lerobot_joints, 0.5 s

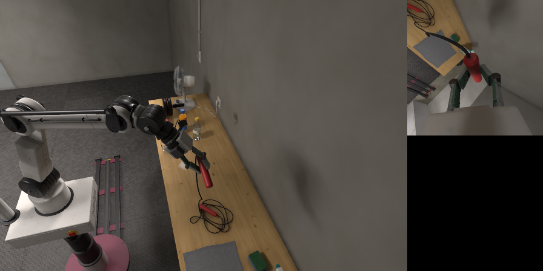R joints 118 20 79 0 49 -99, -351 -725 1581, -31 -58 -75, -21 -73 65, 26. Torso joints 492. Base. Camera -886 -572 2241, 71 -20 -67, -26 -96 1
{"j1.pos": 117.6, "j2.pos": 19.6, "j3.pos": 78.8, "j4.pos": -0.3, "j5.pos": 48.7, "j6.pos": -98.7, "grip.pos": 21, "t1.pos": 491.6, "forward.pos": 0.0, "left.pos": 0.0, "turn_left.pos": 0.0}

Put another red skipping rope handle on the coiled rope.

{"j1.pos": 114.8, "j2.pos": 12.3, "j3.pos": 86.5, "j4.pos": -0.3, "j5.pos": 57.7, "j6.pos": -106.6, "grip.pos": 0, "t1.pos": 491.6, "forward.pos": 0.0, "left.pos": 0.0, "turn_left.pos": 0.0}
